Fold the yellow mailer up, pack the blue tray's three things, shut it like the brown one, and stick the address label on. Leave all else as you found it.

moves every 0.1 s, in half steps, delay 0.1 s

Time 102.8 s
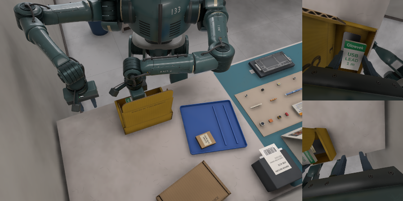C558 R436683354500600500406500467040e389621413 L482691365500600501467499594057e556635376

hold
L501500498
hold
L500504500
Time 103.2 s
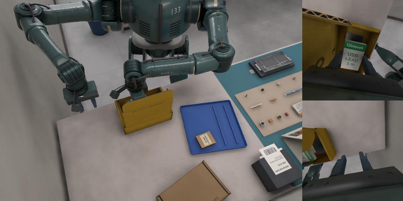C558 R436683354500600500406500467040e389621413 L482691363500600500467500594057e556636376

L501524498
L502548496
L502562496
L503562499
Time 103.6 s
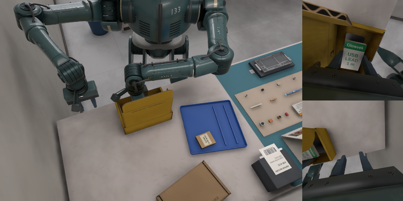C558 R436683354500600500406500467040e389621413 L482698363500600500467500594057e556638376

L502556501
L500548500e498518499
L500530500
L499512502500500500510
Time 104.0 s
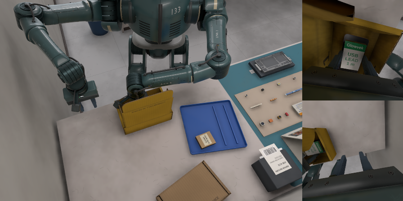C558 R436683354500600500406500467040e389621413 L483709363500600500467500594057e556644375

hold
L500500500
hold
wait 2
L500476500
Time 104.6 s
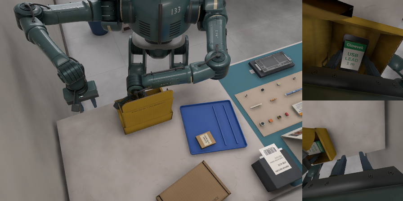C558 R436683354500600500406500467040e389621413 L483710363500600500467500594067e556645375

L500448500
L499420502
L495408511500500500503
L488428545
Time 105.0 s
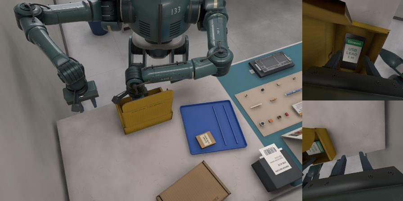C558 R436683354500600500406500467040e389621413 L483698363500600500467500594068e557640375

L485460578e494470504
L510484588e514478502
L546490577
L579496556502500501500
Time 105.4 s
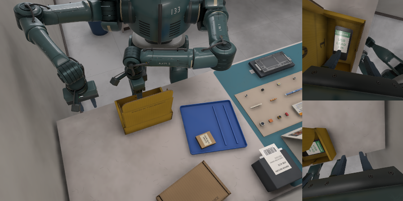C558 R436683354500600500406500467040e389622413 L483689378500600499467501595070e557634376

L598498540
L606498532
L606498530e607496518
L607498528e606496526
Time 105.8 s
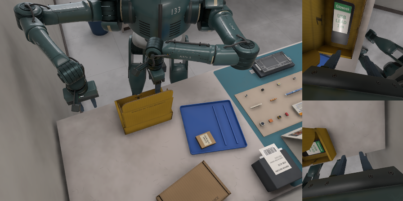C558 R436683354500600500406500467040e389622413 L503689387499600500467500595070e575633377

L608498527e607500535
L609500514e609506544
L606502495
L593502462
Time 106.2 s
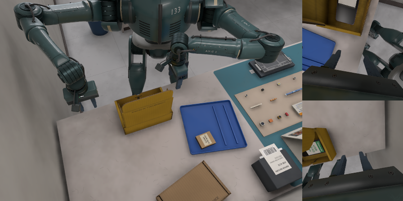C558 R436683354500600500406500467040e389621413 L528688390499600499467500595070e604634386

L576504434501498498500
L558504409
L543506399501498498500
L536506396501498498500
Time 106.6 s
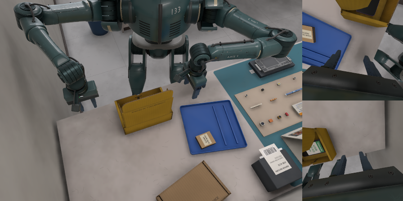C558 R436683354500600500406500467040e389621413 L540689376499600500467500594070e613636393

L532506394e490502492
L530504394498498499500e489496491
L530504395
L530504395498498499500
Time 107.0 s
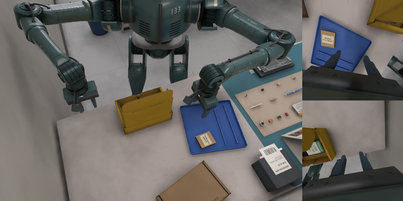C558 R436683354500600500406500467040e389621413 L547690354500600501465499594070e612637392

L529508397
L525526411498498499500
L520542430
L511536457
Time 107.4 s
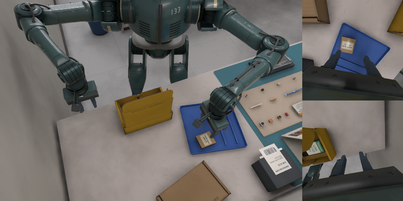C558 R436683354500600500406500467040e389622413 L552693334500600501464499593070e606639388

L502518479
L499504493
hold
hold
L505542498
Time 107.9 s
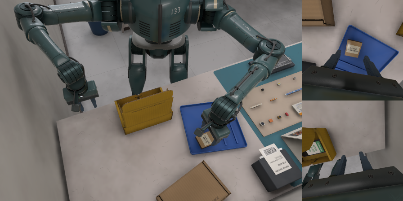C558 R436683354500600500406500467040e389622413 L553697330500600500464500593070e604642386

L510580497e502530501
L510580497
L503550499
L500526500
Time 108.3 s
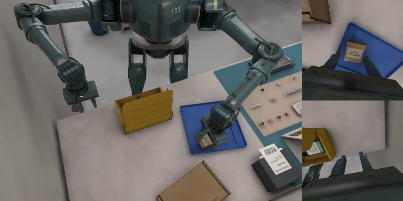C558 R436683354500600500406500467040e389621413 L555709330500600500464500593070e604646386

L500516500
L500516500502502501497
L500510500
L499498502502500501497
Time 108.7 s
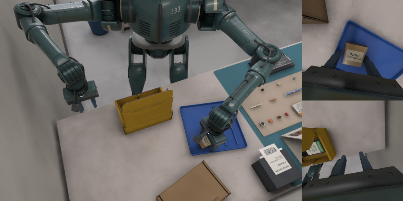C558 R436683354500600500406500467040e389621413 L555713329500600499464500593066e604648386

hold
L500498500500500500497
hold
L500498500500500500497
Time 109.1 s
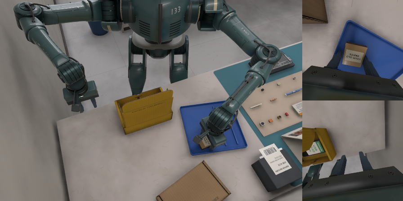C558 R436683354500600500406500467040e389621413 L555713330500600500464500593060e604648386

hold
L500500500500500500497
hold
L500500500500500500497
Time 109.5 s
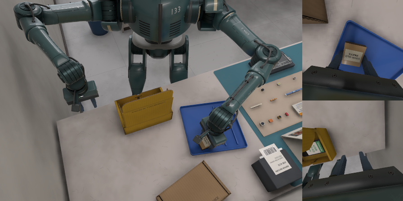C558 R436683354500600500406500467040e389621413 L555712330500600500464500593055e604648386

hold
hold
hold
L500480500
L500454500
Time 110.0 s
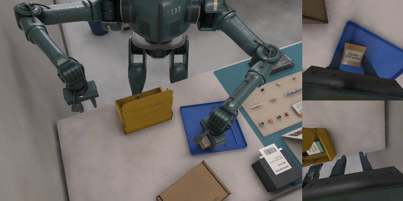C558 R436683354500600500406500467040e389621413 L555712330500600500464500593055e604648386

L498422504
L495404513e507452505
L484420545
L475450578
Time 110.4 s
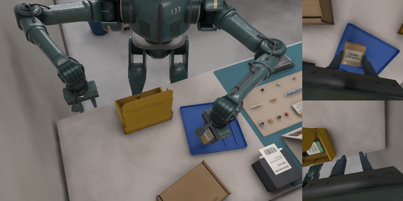C558 R436683354500600500406500467040e389622413 L554696332500600500464500593055e605642386

L470474600
L467486608502502501500
L465492609
L465494609500502500500e516492513
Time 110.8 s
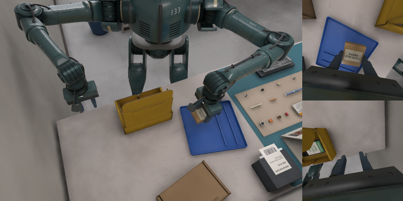C558 R436683354500600500406500467040e389622413 L547690355500600500465500594055e612638392

L465494609e511490509
L463494608501502503500e502486505
L453494604
L442494595502502501500
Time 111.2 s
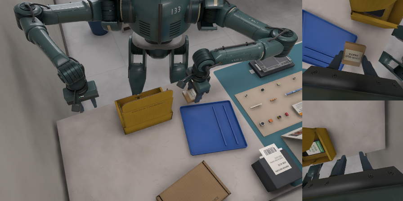C558 R436683354500600500406500467040e389621413 L541689375500600499466501594055e614636393

L421494573
L401496546
L390498516
L386500493
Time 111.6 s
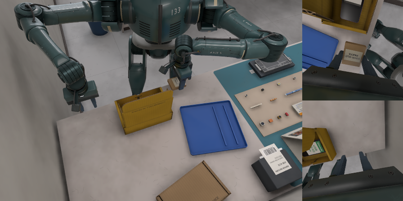C558 R436683354500600500406500467040e389622413 L524688388500600500467501594055e601634385

L387500480
L389500476e390496473
L389500475e393494482
L391502471e398494491
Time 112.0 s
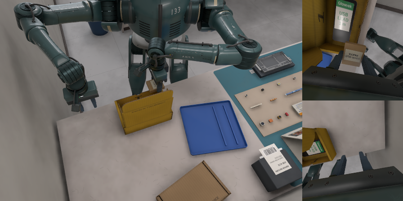C558 R436683354500600500406500467040e389622413 L500688385500600500467500594055e577633377

L402506454e408504497
L420508435
L462514418
L498516409
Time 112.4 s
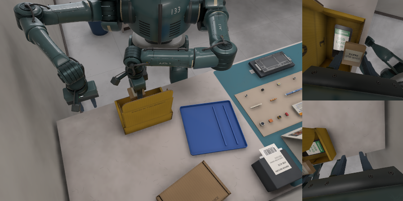C558 R436683354500600500406500467040e389621413 L481689375500600501467499594055e557633376

L513512432
L509506467
L502502490
hold
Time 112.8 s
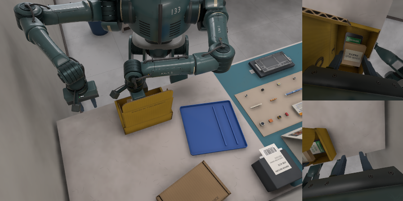C558 R436683354500600500406500467040e389621413 L482691364500600501467499594055e557636376

hold
hold
L503536499
L503570497
L501574498e501536498
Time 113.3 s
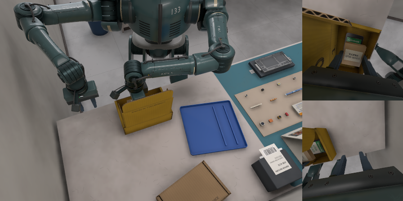C558 R436683354500600500406500467040e389621413 L483694363500600500467500594055e557637376

L501554498e498520499
L500530500
L500514500500500500510
hold
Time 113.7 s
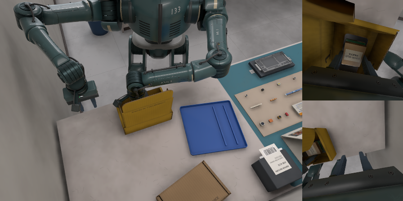C558 R436683354500600500406500467040e389621413 L483706363500600500467500594055e556643375

hold
hold
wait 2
L500476500
L499448502500500500460
